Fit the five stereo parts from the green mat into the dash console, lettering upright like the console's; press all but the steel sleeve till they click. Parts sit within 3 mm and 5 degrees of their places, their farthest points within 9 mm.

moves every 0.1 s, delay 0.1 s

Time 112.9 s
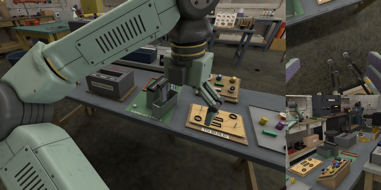C535 R528562315513599501573491432120e444543293

hold
R500497500
R500490500e500491500
R500482500e500482500
R500477500e500477500
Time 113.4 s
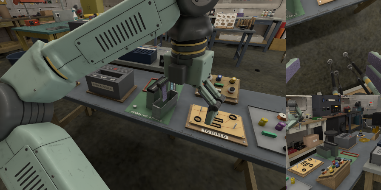C535 R528561315513599501573490432120e444544293

R500477500e500477500
R500481500e499479500
R500489500e499486500
R500496500
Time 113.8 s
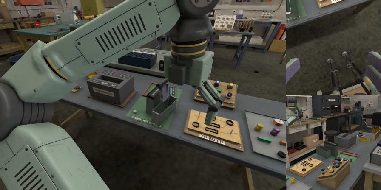C535 R528561315513599501573491432120e444544293

hold
hold
hold
hold
B502501500
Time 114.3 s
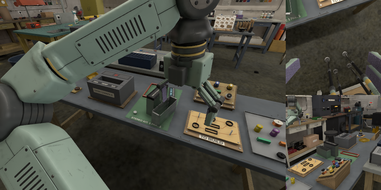C535 R528562315513599501573491432120e443543293

B508505500
B518512500
B529519500
B539524500
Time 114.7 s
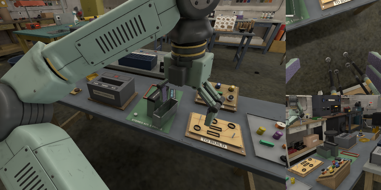C535 R528561315513599501573491432120e444543291

B546529500
B551532500
B554534500
B556535500
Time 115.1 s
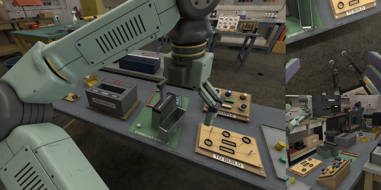C535 R528562315513599501573491432120e444543289

B555535500
B552533500
B548530500
B541526500
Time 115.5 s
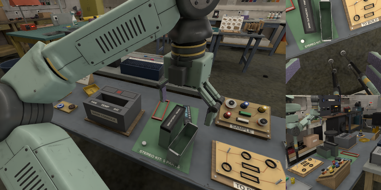C535 R528562315513599500573490432120e444543290

B533521500
B522514500
B513508500
hold
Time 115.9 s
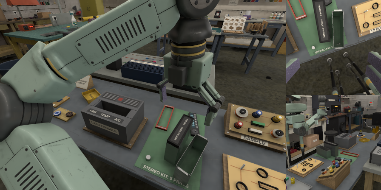C535 R528562315514599500573490432120e444543292

hold
hold
hold
hold
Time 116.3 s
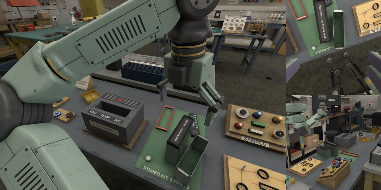C535 R528562315513599501573491432120e443543293

hold
hold
R504506500500500500460
R510513500500500501460
R516523500500500502460
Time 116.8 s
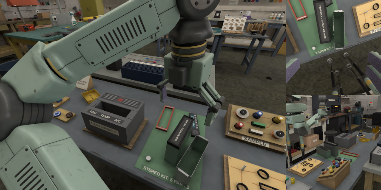C535 R529562315514599501573490432120e444544293

R522530500500499503500
R526538500500498504500
R529544500500499504500e519506524
R528546499500499504460e522515532
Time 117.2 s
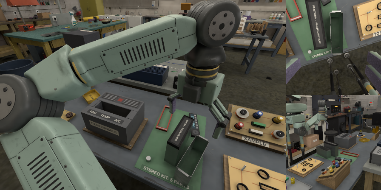C535 R538575315508600500574494433116e449542298

R527546499500499504460e524513530
R523542500500499503460e523519529
R519539500500499503460e520521526
R514533500500499502460e514514517
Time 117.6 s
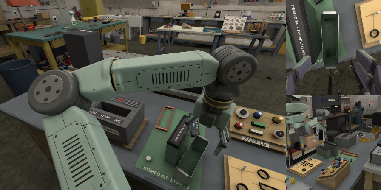C535 R549594315502600500575499434082e459548311

R509525499500499501460
R504517499500500500460
R501511500500500499468
R500506501
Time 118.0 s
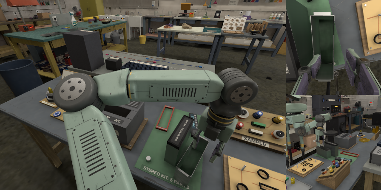C535 R553606315499600500576500435045e464553316

hold
hold
hold
R501508499501500500500
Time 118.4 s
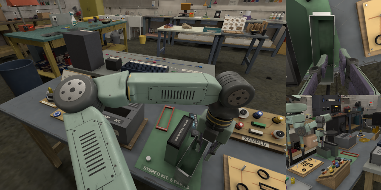C535 R553608315500600500576500435022e463554316

R501518499
R500523499
R500523499
R500517500
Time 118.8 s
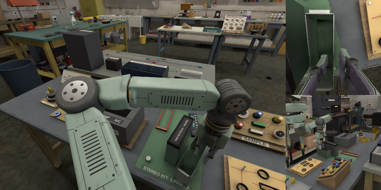C535 R553614315500600500576500435022e463556317

R500511500
R500505500
hold
hold
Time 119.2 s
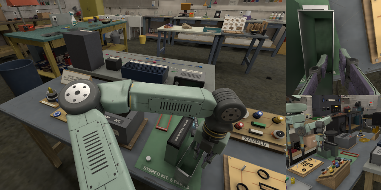C535 R553619315500600500576500435022e463558318

R500500500500500500478
hold
hold
hold
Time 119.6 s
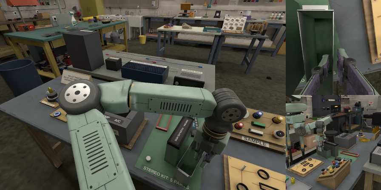C535 R554619315500600500576500435012e463558318

hold
hold
hold
hold
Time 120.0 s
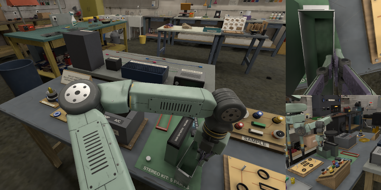C535 R554619315500600500576500435002e463558318

hold
hold
R500499500
R500497500
R500493500
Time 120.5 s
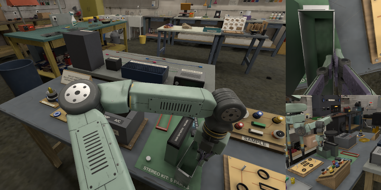C535 R554619315500600500576500435002e463558318

R500487500
R500482500
R500481500
R500483500
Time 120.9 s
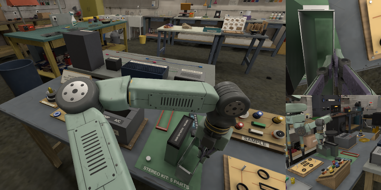C535 R554613314500600500576500435002e463556317

R500488500
R500493500
R500497500
hold
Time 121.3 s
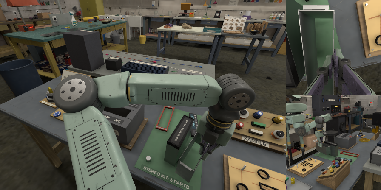C535 R553609315500600500576500435002e463553316

hold
hold
R500492500
R500482500
R500470500
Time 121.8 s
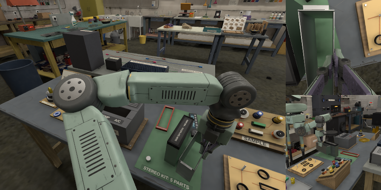C535 R554606314500600500576500435002e463553316

R500460500500501500500
R499451501500504501500e506485496
R498446501500508501500
R493446504500514500500
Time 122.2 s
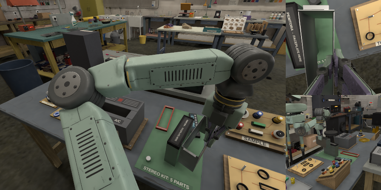C535 R553588315500600500573500432002e465547314

R484450509500517500500
R470461517500519501500
R459475523500519501500e478509491
R453493526500519501500e467505479
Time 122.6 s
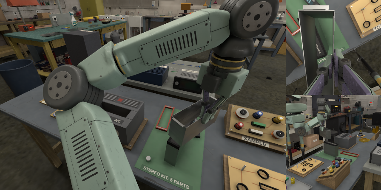C535 R544569320500600500554500416002e464545312

R450503527500519501500e462500470
R449508527500519501500e464503470
R449510528500519500500e468504471
R451510527500519500500e473501471
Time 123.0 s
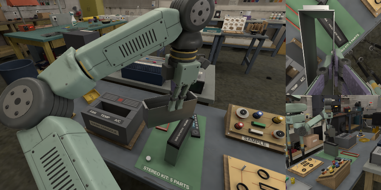C535 R523570331500600500529500404002e449547302

R450510527501519501500e477500472
R450509527501519501500e482502477
R450510528501519501500e485502479
R450510528500520500500e487505484
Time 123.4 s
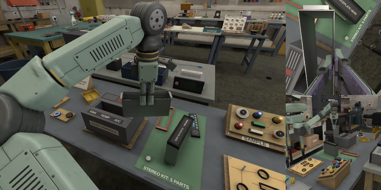C535 R502574343500600500501500400002e439548291

R450509528501520500500e490502486
R451509527501519501500e492505492
R452510527501518501500e495503494
R454510526500516501500e498500496
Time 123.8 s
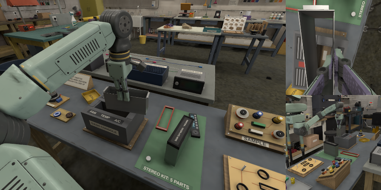C535 R480578355501600500473500404002e434550285

R460508522501511501500e499502499
R468508518501507501500e498507502
R477509514e498508503
R488509509e499505502
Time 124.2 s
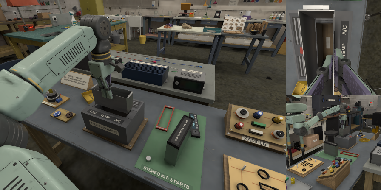C535 R464582363500600500459500409002e433552284

R497508503
R501505500
hold
R500500500
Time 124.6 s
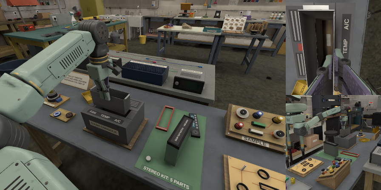C535 R462585365500600500459500409002e433554285

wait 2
R501500499
R501501497500500499500
R500504498
R500506499
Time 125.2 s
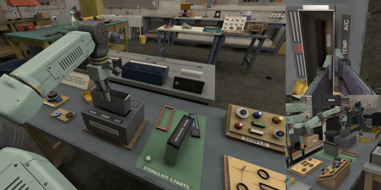C535 R462586364500600500459500409002e432554284

R500507500
R500506500
hold
hold
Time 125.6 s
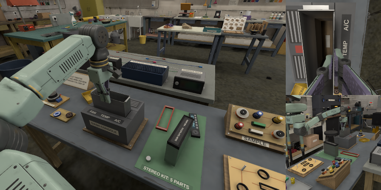C535 R462588364501600500459500409002e432555284

hold
R500505500
R500509500
R500512501
R500515501
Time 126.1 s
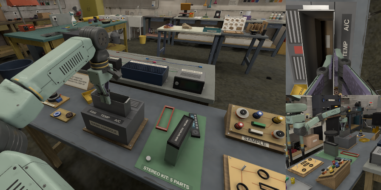C535 R462590364501600500459500409002e431556284

R500518501
R500519500
R500519500
R500518501
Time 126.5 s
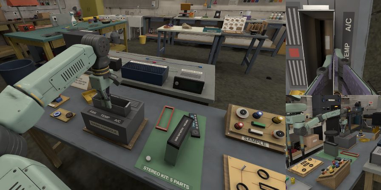C535 R462596364501600500459500409002e430560283

R500515501
R500511501
hold
R500503501
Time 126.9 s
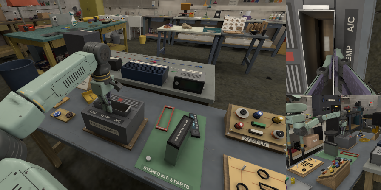C535 R462602364501600500459500409002e429562283

hold
hold
R500501501500500500529
R500500501
R500499501
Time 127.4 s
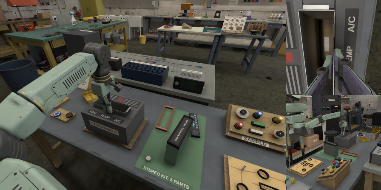C535 R462602364501600500459500409002e429563283

R500497500
R501492500
R501487501
R502484505
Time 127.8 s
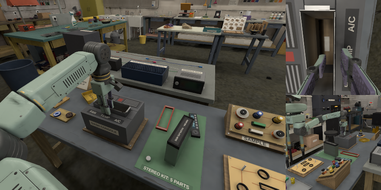C535 R462601364501600500459500409034e429562283

R504486508
R505492511
R505498512
R503502509
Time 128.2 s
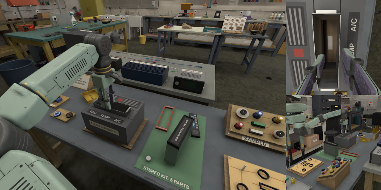C535 R464595367501600500459500409035e432559287

R502504504
R501507501
R500509500
R500510500
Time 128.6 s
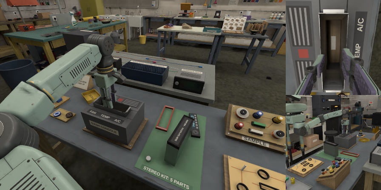C535 R465597370501600500459500409035e433560289

R500511500
R500512500
R500512500
R500512500
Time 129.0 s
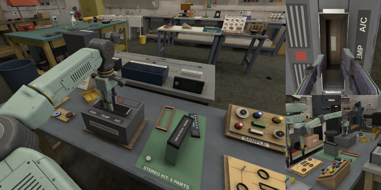C535 R465601370500600500459500409035e432562288

R500511500
hold
hold
R500500501500500500500
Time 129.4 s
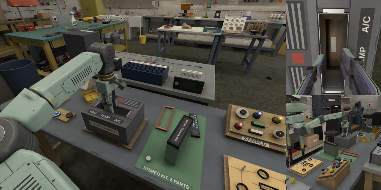C535 R465603370500600500459500409034e431563288

R500495500
R500495500
hold
hold
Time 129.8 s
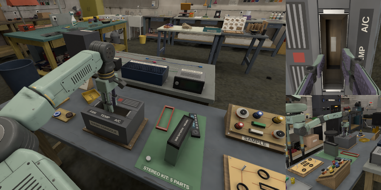C535 R465602369500600500459500409035e432562288

hold
R502493499501500500532
R505486498502499501500
R512485495505496502500
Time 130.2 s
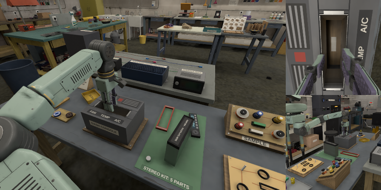C535 R466600369500600501459501409037e432562288

R519488493509492502500
R522491491512489502500
R522493491513488501500
R523495491513487499500
